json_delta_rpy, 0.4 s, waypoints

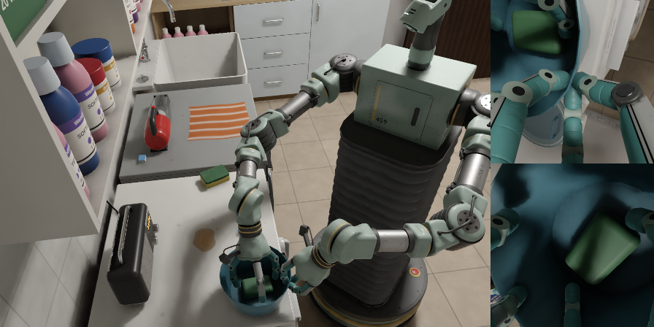R 700 -82 59, 30 36 -88, -57 -68 -47, 106, tips 0 -60 146, 53 31 147, -53 31 147. L 651 -10 81, 17 -42 -89, -97 9 -23, 1, tips 0 7 147, 9 -6 147, -7 -3 146. Camera 1115 270 976, -56 -50 -66, -63 78 -5

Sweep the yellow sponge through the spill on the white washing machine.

{"right": {"position": {"x": -21.7, "y": -30.1, "z": 81.5}, "rotation": {"roll": -1.3, "pitch": 0.2, "yaw": -5.8}, "grip": 0.68, "thumb": {"thumb_x": 0.0, "thumb_y": 5.0, "thumb_z": 1.0}, "index": {"index_x": -3.5, "index_y": -2.0, "index_z": 0.0}, "middle": {"middle_x": 3.0, "middle_y": -2.0, "middle_z": 0.0}}, "left": {"position": {"x": -0.1, "y": 0.1, "z": 0.4}, "thumb": {"thumb_x": 0.0, "thumb_y": -7.3, "thumb_z": -3.6}, "index": {"index_x": -12.9, "index_y": 8.0, "index_z": -8.0}, "middle": {"middle_x": 9.5, "middle_y": 4.4, "middle_z": -5.5}}}
